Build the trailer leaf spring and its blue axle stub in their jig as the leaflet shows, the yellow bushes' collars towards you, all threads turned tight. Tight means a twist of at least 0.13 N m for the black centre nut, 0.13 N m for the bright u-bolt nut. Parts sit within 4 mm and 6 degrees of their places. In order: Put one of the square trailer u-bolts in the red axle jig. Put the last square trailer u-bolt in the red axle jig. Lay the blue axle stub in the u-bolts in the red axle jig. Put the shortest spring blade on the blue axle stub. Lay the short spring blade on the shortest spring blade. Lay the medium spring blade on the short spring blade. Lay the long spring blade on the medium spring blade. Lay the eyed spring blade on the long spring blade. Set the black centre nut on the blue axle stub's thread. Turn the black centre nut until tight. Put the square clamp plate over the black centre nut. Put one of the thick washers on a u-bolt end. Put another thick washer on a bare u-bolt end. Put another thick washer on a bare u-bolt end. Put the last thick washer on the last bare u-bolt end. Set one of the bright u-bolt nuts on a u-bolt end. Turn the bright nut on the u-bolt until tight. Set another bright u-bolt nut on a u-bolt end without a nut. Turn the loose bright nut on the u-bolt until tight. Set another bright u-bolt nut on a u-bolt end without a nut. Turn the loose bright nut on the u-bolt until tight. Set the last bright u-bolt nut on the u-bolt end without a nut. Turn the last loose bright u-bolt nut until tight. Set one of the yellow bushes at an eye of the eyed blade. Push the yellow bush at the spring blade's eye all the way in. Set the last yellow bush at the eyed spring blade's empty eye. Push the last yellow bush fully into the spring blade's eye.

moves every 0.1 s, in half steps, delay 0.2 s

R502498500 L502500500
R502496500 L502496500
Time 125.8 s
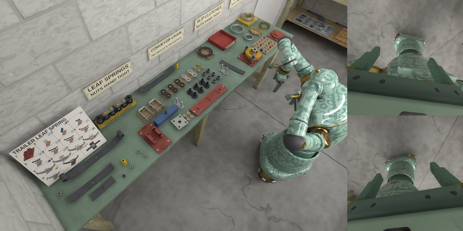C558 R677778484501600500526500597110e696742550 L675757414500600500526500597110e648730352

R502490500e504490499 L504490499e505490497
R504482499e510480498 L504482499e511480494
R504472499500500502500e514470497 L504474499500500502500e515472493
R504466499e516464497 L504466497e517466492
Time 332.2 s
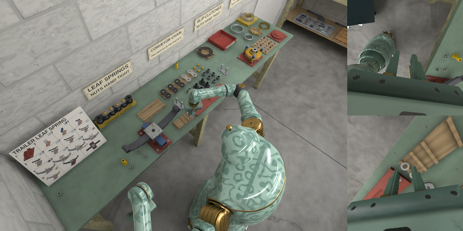C558 R533807440499600500401499484028e605754450 L471760286499600500431500572027e489718216

R503528495498488502500
R504536497500490502500
R502532498
R500522498
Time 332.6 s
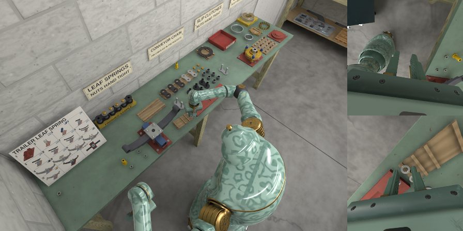C558 R533812439498600499403498477028e606757449 L471760286499600500431500572027e489718216

R500510500
hold
hold
R502500500500500500472
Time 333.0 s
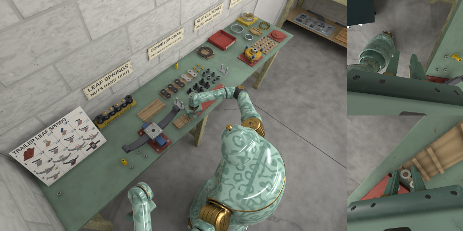C558 R533815439498600499403498476028e606758449 L471760286499600500431500572027e489718216

hold
hold
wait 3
R500480500
R500456500
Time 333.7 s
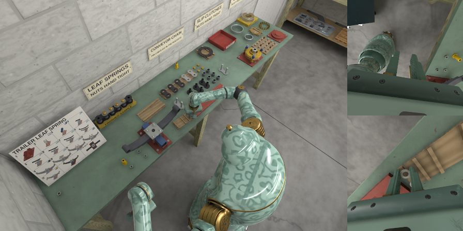C558 R533815439498600499403498476021e606758449 L471760286499600500431500572027e489718216

R500422500
R500400498
R498388498
R492388493
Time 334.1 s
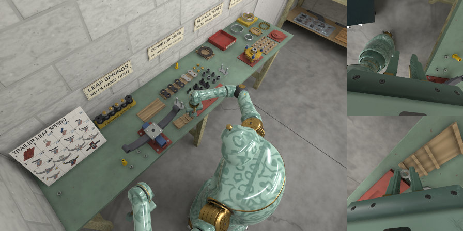C558 R533804439498600499403498476021e605752450 L471760286499600500431500572027e489718216

R478392482
R461402469
R441426453
R424450440
